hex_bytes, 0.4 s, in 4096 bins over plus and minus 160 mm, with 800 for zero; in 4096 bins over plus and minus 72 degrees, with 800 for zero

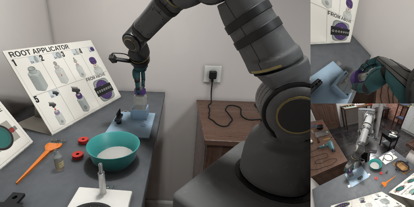R -57 238 772, -1 100 -1, 12 1 99, 34, tips 13 16 104, 21 62 105, 5 64 105. Base. Camera 357, 0 36 93, 100 0 0

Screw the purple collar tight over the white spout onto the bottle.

8048008047FB80980CC0D7F679284E80083881A807832826800800800
